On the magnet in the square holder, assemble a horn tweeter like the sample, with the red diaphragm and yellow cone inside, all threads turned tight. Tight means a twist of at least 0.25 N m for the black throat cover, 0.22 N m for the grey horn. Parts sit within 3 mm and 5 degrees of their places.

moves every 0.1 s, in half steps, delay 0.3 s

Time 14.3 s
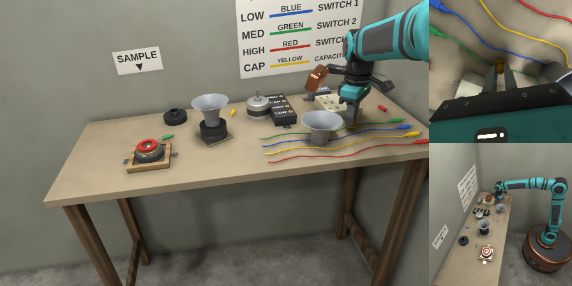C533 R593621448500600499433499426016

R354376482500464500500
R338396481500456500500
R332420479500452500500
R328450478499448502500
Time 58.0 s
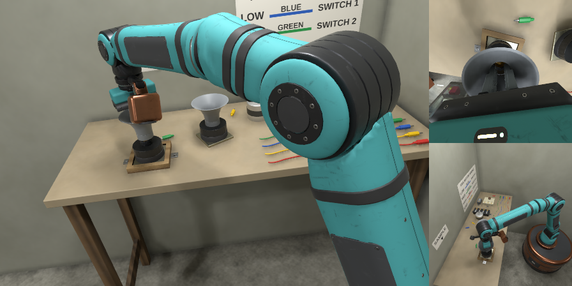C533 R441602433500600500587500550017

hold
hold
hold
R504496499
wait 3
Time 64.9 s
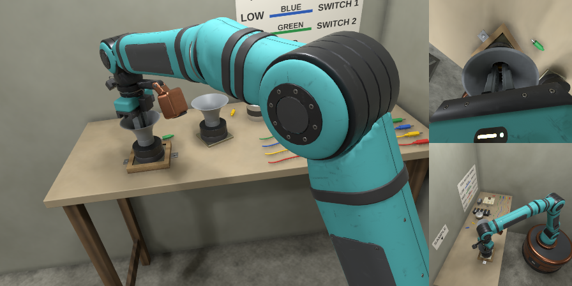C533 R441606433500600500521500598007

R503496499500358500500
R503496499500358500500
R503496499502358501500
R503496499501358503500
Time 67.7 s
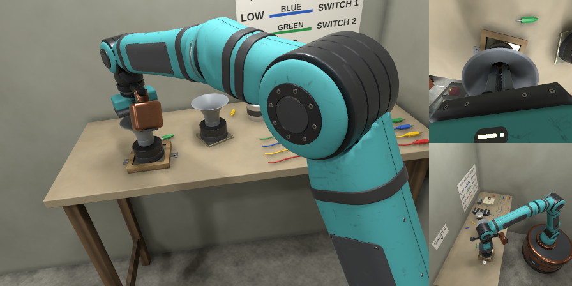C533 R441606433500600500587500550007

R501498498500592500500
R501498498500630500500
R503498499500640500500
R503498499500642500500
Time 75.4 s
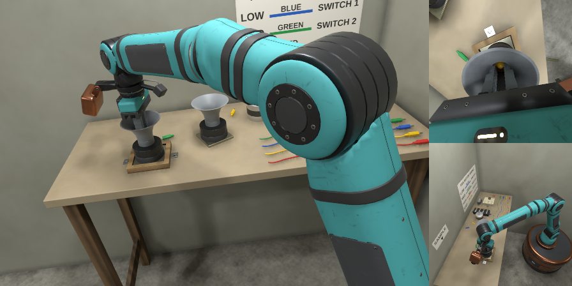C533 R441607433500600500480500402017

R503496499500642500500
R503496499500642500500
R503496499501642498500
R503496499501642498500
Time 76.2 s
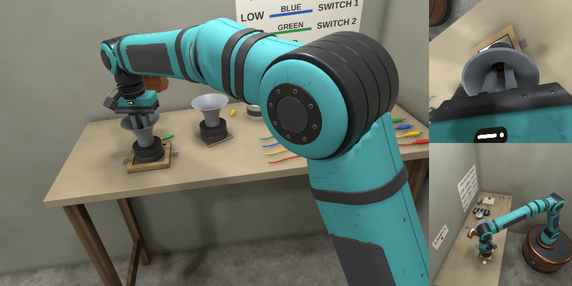C533 R441607433500600500405500530017

R503496499500642500500
R503496499498642499500
R503496499498642499500
R503496499498642499500
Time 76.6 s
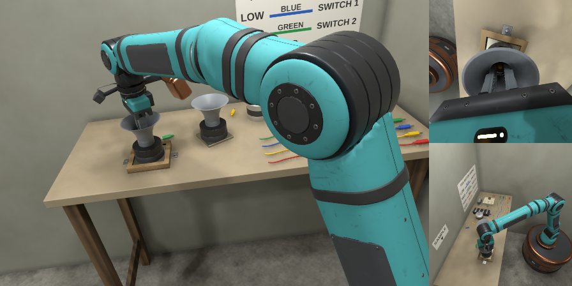C533 R441607433499600500458499591017

R503496499498592499500
R503496499498502499500
R503496499498418499492
R503496499500372500500
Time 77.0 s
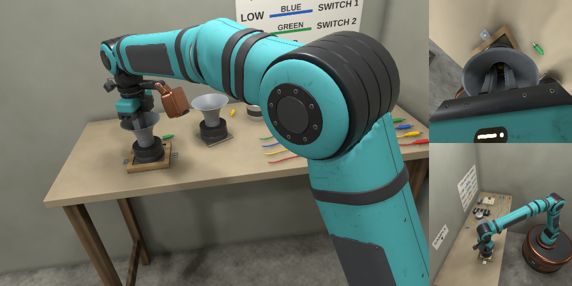C533 R441607433500600501539500592017

R503496499500360500500
R501498498500358500500
R501498498500358500500
R501498498500358500500
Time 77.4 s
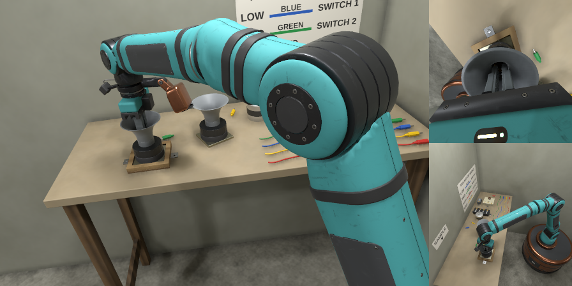C533 R441607433500600500500500600008

R503496499502358501500
R503496499502358501500
R503496499502358501500
R503498499500358500500
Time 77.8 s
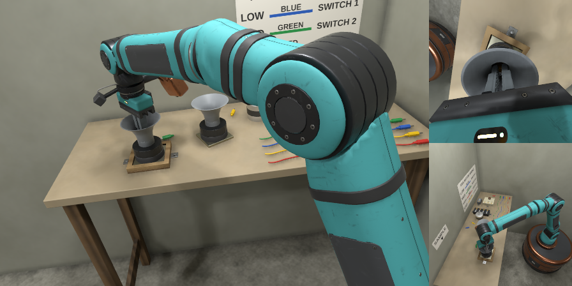C533 R441607433500600499426501567008

R503498499500358500500
R503496499499358502500
R503496499499358502500
R503496497499358502500
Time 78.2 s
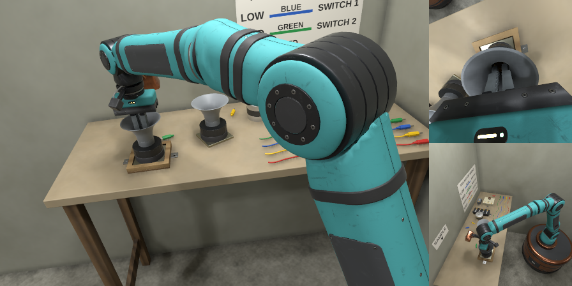C533 R441607433501600500401501490008

hold
R503498499500488500500
R503496499500566500513
R502498501500610500500
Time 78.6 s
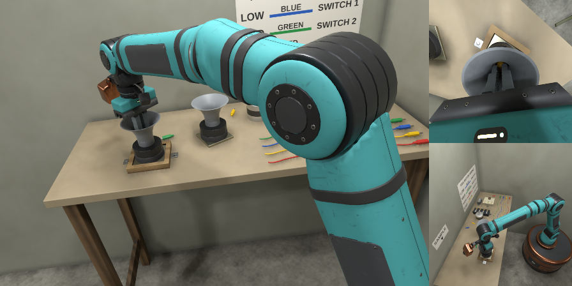C533 R441607433500600500446500416008

R503496499500622500500
R503496499502624501500
R503496499502624501500
R503496499502624501500
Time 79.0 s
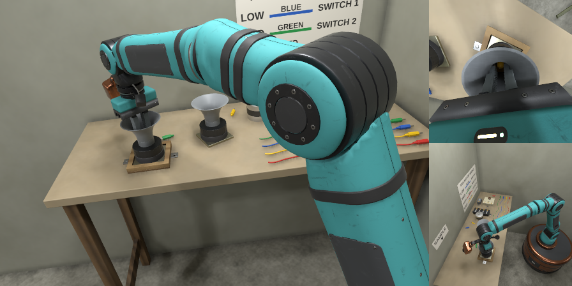C533 R441607433500600500414500450016

R503496499500624500500
R503496499500622500500
R503496499500622500500
R503496499500622500500
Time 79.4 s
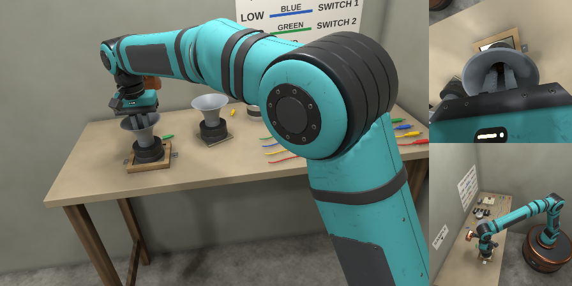C533 R441607433500600500401500511016

R503496499500624500500
R503496499500624500500
R503496499500602500500
R503496499500562500500
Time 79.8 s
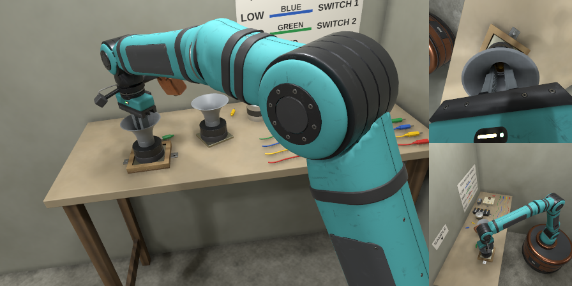C533 R441607433500600500440500580016

hold
hold
hold
hold
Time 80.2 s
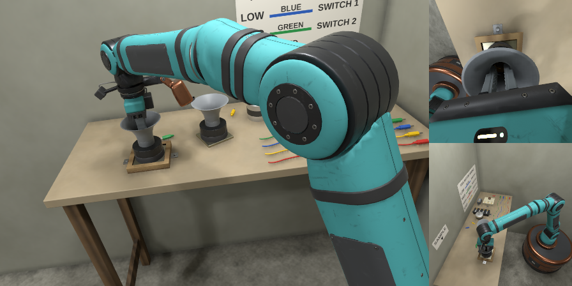C533 R441607433500600500481500598016

R503496499500538500500
R503496499500578500500
R503496499500608500500
R503496499500610500500
R503496499500580500500
hold
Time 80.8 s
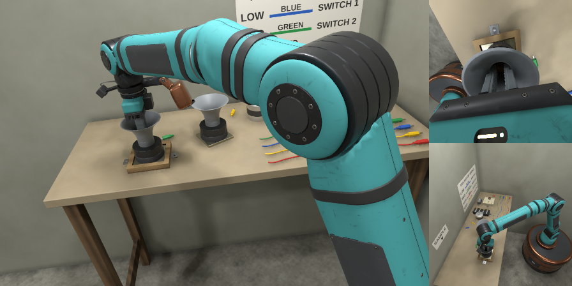C533 R441607433500600500499500600017

hold
hold
hold
R503496499500462500492
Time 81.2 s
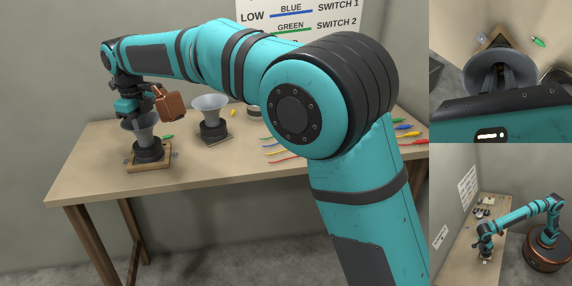C533 R441607433500600500548500588017

R503496499500424500500
R501496498500392500500
R501498498500384500500
R501498498500382500500
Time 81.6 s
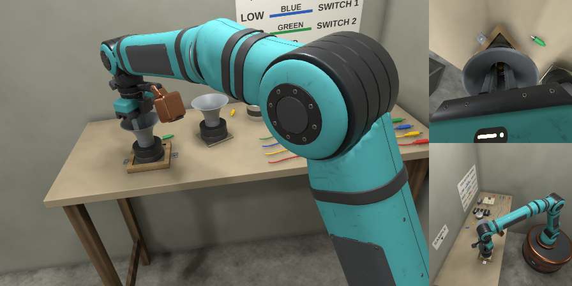C533 R441607433500600500546500589015

R503498499500382500500
R503496499502382501500
R503496499502382501500
R503496499502382501500
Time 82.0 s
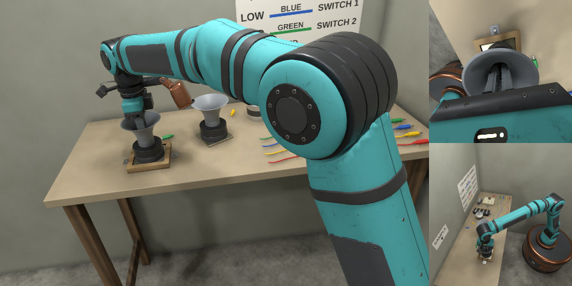C533 R441607433500600500482500598007

R503496499500382500500
R503498499500382500500
R503498499500388500500
R503498499501420503500
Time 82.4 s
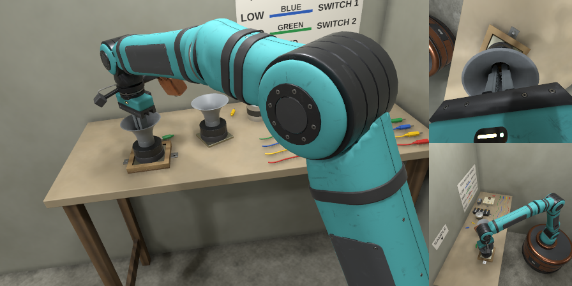C533 R441607433500600500423500564007

R503496499
hold
R503496499500498500500
hold
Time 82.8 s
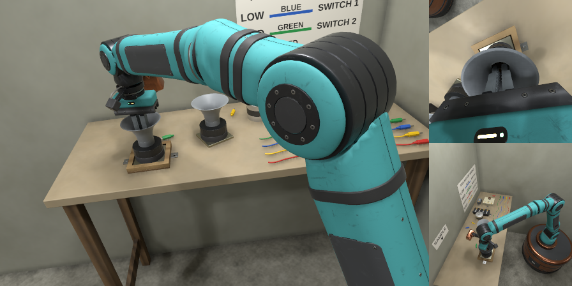C533 R441607433501600500400501505007

hold
hold
R503496499500536500514
R503496499500568500500
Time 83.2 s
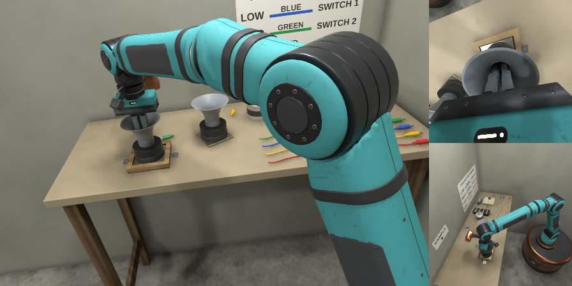C533 R441607433500600500400500499007

R503496499500596500500
R503496499500598500500
R503496499500572500500
R503498499500540500500
